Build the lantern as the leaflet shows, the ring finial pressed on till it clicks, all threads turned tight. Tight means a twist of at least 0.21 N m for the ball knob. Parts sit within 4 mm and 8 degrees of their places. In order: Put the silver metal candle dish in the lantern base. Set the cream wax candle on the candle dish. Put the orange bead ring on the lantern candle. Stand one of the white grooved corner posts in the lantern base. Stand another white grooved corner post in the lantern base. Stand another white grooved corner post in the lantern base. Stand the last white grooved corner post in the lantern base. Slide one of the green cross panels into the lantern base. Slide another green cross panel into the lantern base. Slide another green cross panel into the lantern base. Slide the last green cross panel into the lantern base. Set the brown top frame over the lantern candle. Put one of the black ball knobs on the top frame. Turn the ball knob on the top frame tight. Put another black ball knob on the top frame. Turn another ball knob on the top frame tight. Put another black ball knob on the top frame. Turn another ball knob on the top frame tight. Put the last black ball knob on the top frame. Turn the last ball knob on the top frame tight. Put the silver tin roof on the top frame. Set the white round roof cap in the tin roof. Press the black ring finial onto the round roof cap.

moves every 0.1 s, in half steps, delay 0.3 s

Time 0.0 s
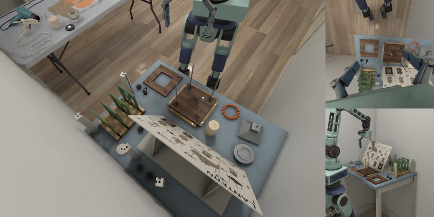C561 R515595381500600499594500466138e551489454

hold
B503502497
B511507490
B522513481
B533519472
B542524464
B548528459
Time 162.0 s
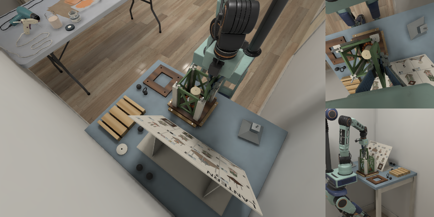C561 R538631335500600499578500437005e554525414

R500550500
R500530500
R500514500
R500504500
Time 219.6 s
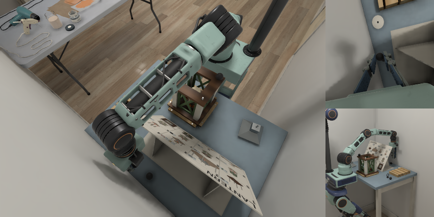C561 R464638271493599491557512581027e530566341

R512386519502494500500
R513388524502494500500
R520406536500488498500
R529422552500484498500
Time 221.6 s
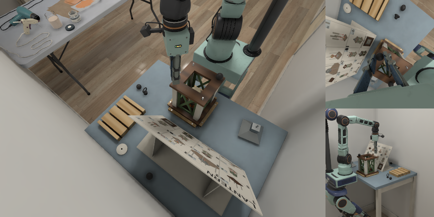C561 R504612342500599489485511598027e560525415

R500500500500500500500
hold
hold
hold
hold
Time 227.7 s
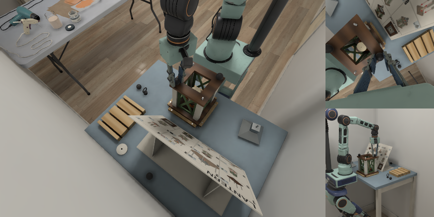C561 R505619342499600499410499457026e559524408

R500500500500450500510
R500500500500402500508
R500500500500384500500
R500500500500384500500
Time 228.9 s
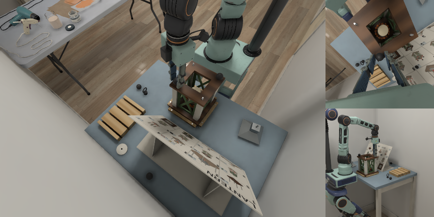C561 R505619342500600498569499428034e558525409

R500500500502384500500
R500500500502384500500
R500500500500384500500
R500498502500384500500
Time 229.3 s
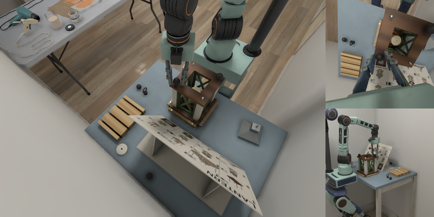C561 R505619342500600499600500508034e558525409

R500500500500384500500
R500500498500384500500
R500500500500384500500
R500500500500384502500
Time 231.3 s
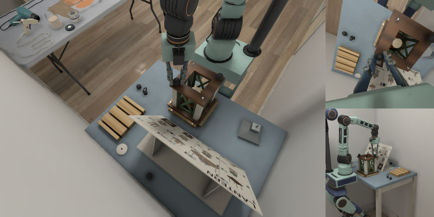C561 R504619342499600499600501491027e558524409

R500500500500618500500
R500500500498618500500e495500505
R500500500498616500500
R500500500498616500500
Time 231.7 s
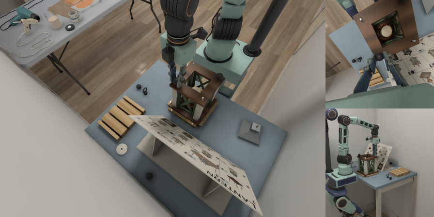C561 R504619342499600499556500417027e559524408

R500500500498616500500
R500500500498616500500
R500500500498616500500
R500500500500608500500
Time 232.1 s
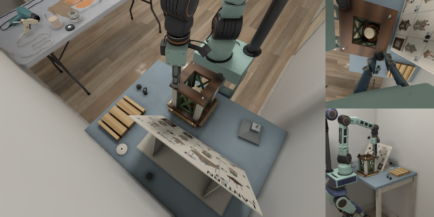C561 R504619342499600499461499408027e558524409

R500500500500568500500
hold
hold
hold
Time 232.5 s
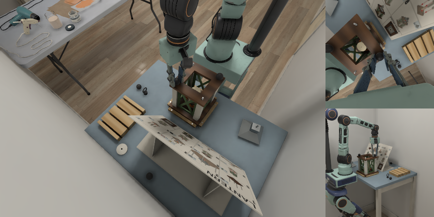C561 R504619342499600499411499454027e559524408

R500500500500452500510
R500500500500402500507
R500500500500384500500
R500500500500384500500
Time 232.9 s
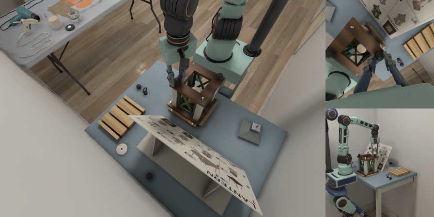C561 R504619342499600499416499446028e559524408

R500500500500384500500
R500500500500386500500
R500500500500382500500
R500500500500384500500
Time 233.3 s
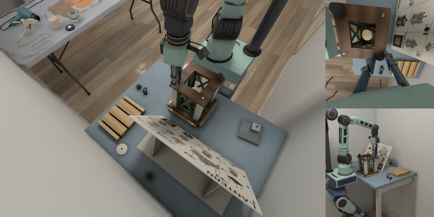C561 R504619342499600499488499401034e559524408

R500500500500384500500
R500500500500384500500
R500500500500384500500
R500500500500384500500e493500504
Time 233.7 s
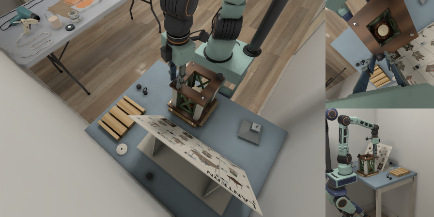C561 R504619342500600499560499420034e559524408

R500500500500384500500
R500500500500384500500
R500500502500384502500
R500500500500384502500
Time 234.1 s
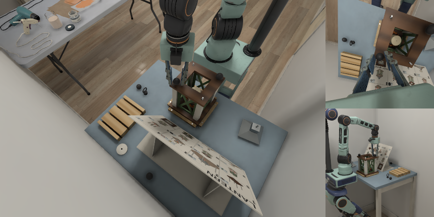C561 R505619342500600499600500508034e558524409

R500500500500386500500
R500500500502384500500
R500500500500384500500
R500500500500384500500
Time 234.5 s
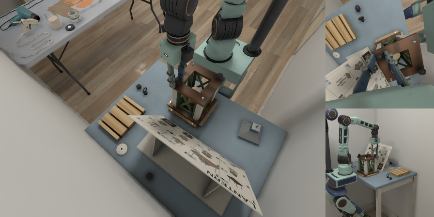C561 R505619342500600499566501575034e558524410

R500500500500384502500
R500500500500400502466
R500500500500480500500
R500500500500568500500
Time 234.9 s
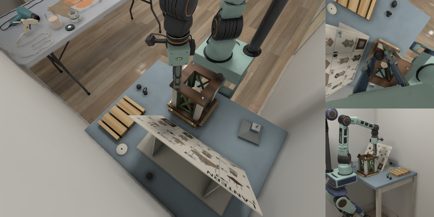C561 R505619342499600499474501597034e557524409

R500500500500610500500
R500500500500618500500
R500500500500616500500
R500500502500616500500
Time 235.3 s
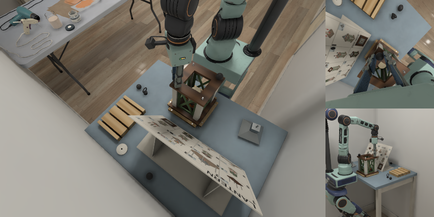C561 R505619342499600499501501600027e558524409

R500500502500616500500
R500500502500616500500
R500500502500616500500
R500500502498616500500
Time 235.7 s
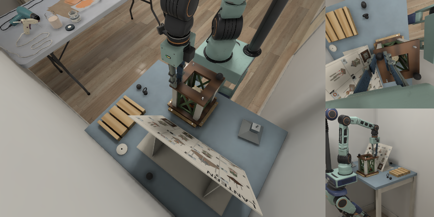C561 R505619342499600499578501562027e558524409

R500500502498616500500
R500500502500616500500
R500500502500618500500
R500500502500616500500
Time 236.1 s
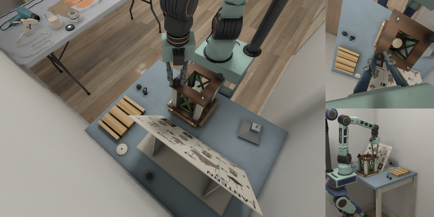C561 R504619342499600498598500480027e558524409

R501500502500616498500
R502500500500618498500
R502500500500616500500
R502500500500616500500
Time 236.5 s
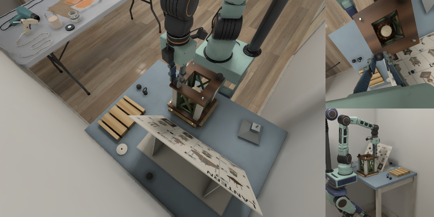C561 R504619342499600499546499411027e559524408

R502500500498616500500
R502500500498616500500
R500500500498618500500
R500500500498610500500
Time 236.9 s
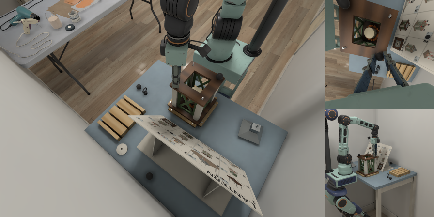C561 R504619342499600499461499408027e559524408

R500500500500568500500
R500500500500524500500
hold
hold
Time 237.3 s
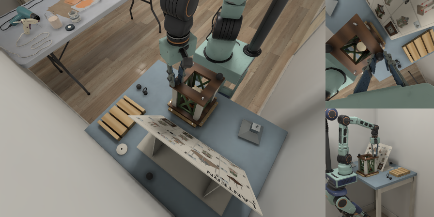C561 R504619342499600499410499457027e559524408

R500500500500450500510
R500500500500402500507
R500500500500386500500
R500500500500384500500
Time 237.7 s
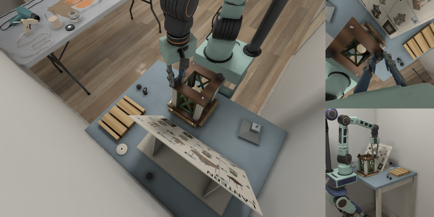C561 R504619342499600499416499445028e559524408

R500500500500382500500
R500500500500384500500
R500500500500384500500
R500500500500384500500
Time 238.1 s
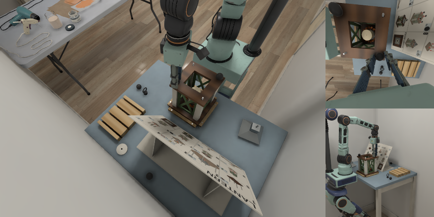C561 R504619342499600499488499401034e559524408

R500500500500384500500
R500500500500384500500
R500500500500382500500
R500500500500384502500
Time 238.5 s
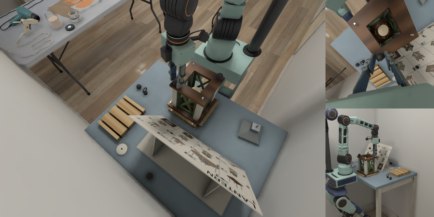C561 R504619343500600499568499427034e559524408

R500500500500384502500
R500500500502384500500
R500500500502384500500
R500500500500384500500
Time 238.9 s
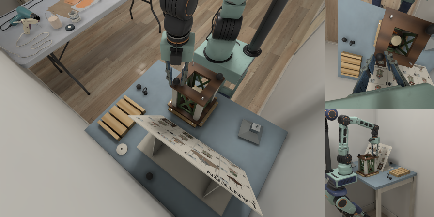C561 R505619342499600498600500496034e559524408

R500500500500384500500
R500500498500384500500
R500500500500384500500
R500500500500384500500
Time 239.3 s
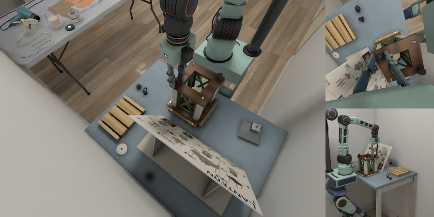C561 R504619343500600499558501582034e559524408

R500500500500386500500
R500500500500400500466
R500500500500480500500
R500500500500568500500
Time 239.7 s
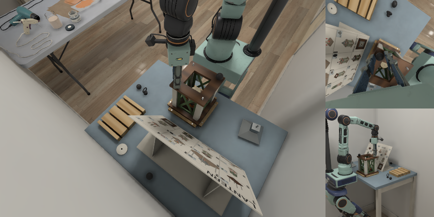C561 R505619342500600499485501599034e559524408

R500500500500610500500
R500500500500616500500
R500500500500616500500
R500500500500616500500
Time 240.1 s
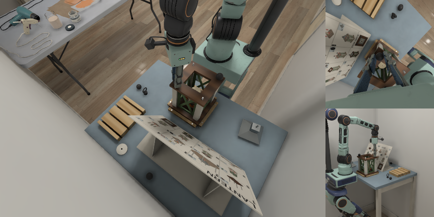C561 R505619342500600499490501600027e559524408

R500500500500616500500
R500500500500616500500
R500500500500616500500
R500500500500616500500
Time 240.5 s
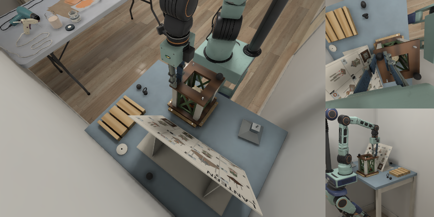C561 R505619342500600499578501563026e559524408

R500500500500616500500
R500500500500616500500
R500500500500616500500e494500507
R500500500500618500500
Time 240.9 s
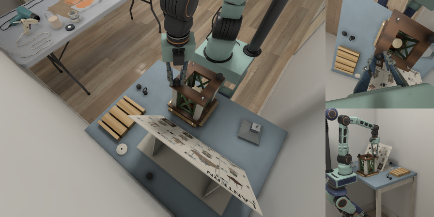C561 R504619342499600499598500479026e559524408

R500500500500620500500
R500500500500616500500
R500500500498614500500
R500500500498618500500
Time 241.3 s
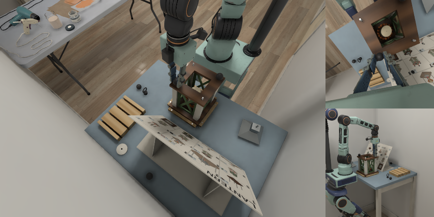C561 R504619342499600499546499411026e559524408

R500500500500618500500
R500500500498616500500
R500500500498616500500
R500500500500608500500
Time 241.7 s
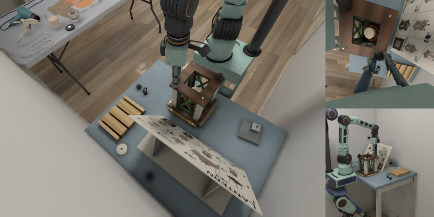C561 R504619342499600499461499408026e559524408

R500500500500568500500
hold
hold
hold
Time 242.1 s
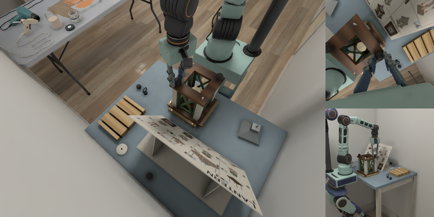C561 R504619342499600499410499457026e559524408

R500500500500452500510
R500500500500402500507
R500500500500384500500
R500500500500384500500
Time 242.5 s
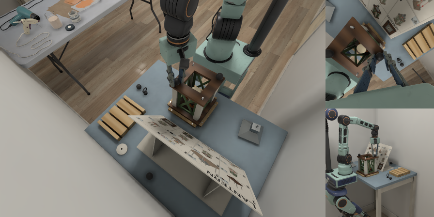C561 R504619342499600499416499446029e559524408

R500500500500384500500
R500500500500384500500
R500500500500382500500
R500500500500382500500
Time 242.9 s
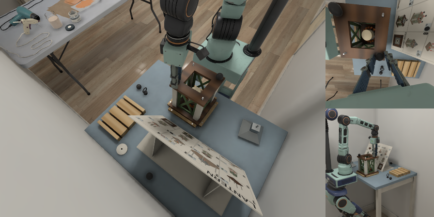C561 R504619342499600499487499401034e559524408

R500500500500386500500
R500500500500386500500
R500500500500384500500
R500500500500384500500
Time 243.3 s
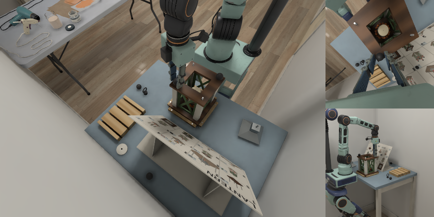C561 R504619342500600499561499421034e559524408

R500500500500384502500
R500500500500384502500
R500500500500384500500
R500500500502384500500
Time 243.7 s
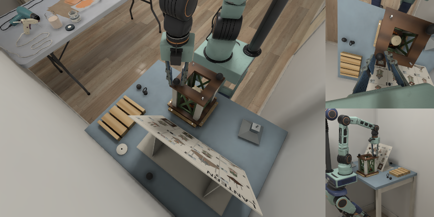C561 R504619342500600499600500507034e559524408

R500500500500384500500
R500500500500384500500
R500500500500386500500
R500500500500384502500
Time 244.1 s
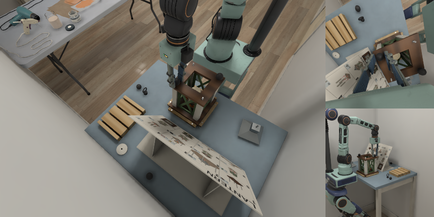C561 R504619342500600499566501575034e559524408

R500500500500384502500
R500500500500400500467
R500500500500482500500
R500500500500568500500
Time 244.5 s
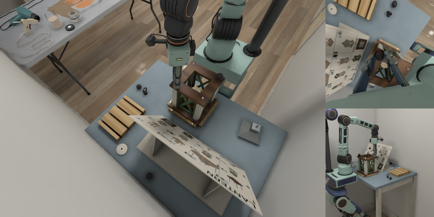C561 R504619342499600499474501597034e559524408

R500500500500608500500
R500500500500618500500
R500500500500618500500
R500500500500616500500
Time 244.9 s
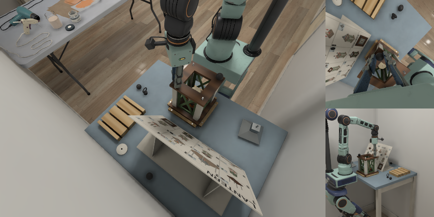C561 R504619342499600499501501600027e559524408

R500500500500616500500
R500500500498616500500
R500500500498618500500
R500500500500616500500
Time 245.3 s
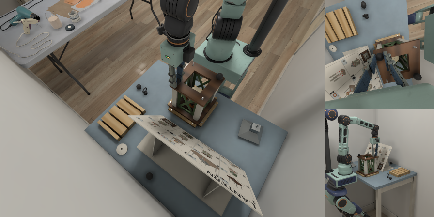C561 R504620342499600499578501563026e559524408

R500500500500616500500
R500500500500616500500
R500500500500618500500e495500505
R500500500498616500500
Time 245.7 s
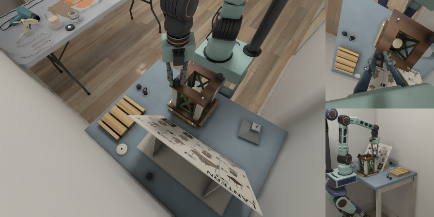C561 R504620342499600499598500480026e559524408

R500500500498616500500
R500500500500618500500
R500500500500616500500
R500500500498618500500
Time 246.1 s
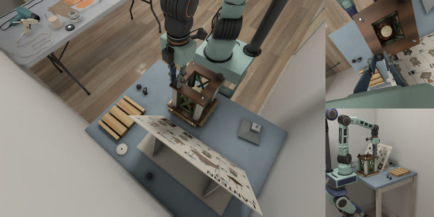C561 R505620342499600499547499411026e559524408

R500500500498616500500
R500500500498616500500
R500500500498618500500
R500500500500608500500
